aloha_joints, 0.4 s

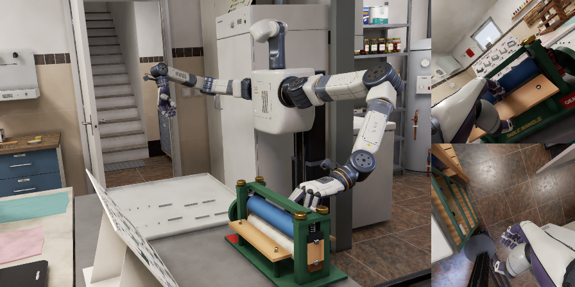R joints 92 76 -73 93 105 -112 83, 433 -402 282, -38 66 -64, 31 -56 -77, 37, tips 14 21 124, 21 73 125, 4 73 125, -13 73 122, -27 75 109. L joints 56 107 -100 86 47 28 45, 393 683 91, 50 1 -87, -87 -4 -50, 45, tips 15 -15 125, 24 -76 126, 6 -76 125, -10 -42 56, -22 -42 51. Torso joints 752. Base. Camera 914 1488 501, -34 -92 -20, -93 36 -6
[0.980, 1.869, -1.752, 1.493, 0.828, 0.497, 0.790, 0.47, 0.015, -0.015, 0.125, 0.024, -0.076, 0.126, 0.006, -0.076, 0.125, -0.010, -0.042, 0.056, -0.022, -0.042, 0.051, 1.604, 1.335, -1.267, 1.631, 1.839, -1.952, 1.440, 0.38, 0.014, 0.021, 0.124, 0.021, 0.073, 0.125, 0.004, 0.073, 0.125, -0.013, 0.073, 0.122, -0.027, 0.075, 0.109, 0.752, 0.000, 0.000, 0.000]

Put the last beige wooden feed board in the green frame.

[0.988, 1.860, -1.766, 1.483, 0.842, 0.503, 0.774, 0.32, 0.016, -0.031, 0.122, 0.023, -0.067, 0.125, 0.006, -0.068, 0.124, -0.010, -0.042, 0.057, -0.021, -0.042, 0.050, 1.604, 1.333, -1.267, 1.631, 1.839, -1.953, 1.442, 0.38, 0.015, 0.020, 0.124, 0.021, 0.072, 0.125, 0.004, 0.073, 0.125, -0.013, 0.073, 0.122, -0.027, 0.075, 0.109, 0.752, 0.000, 0.000, 0.000]
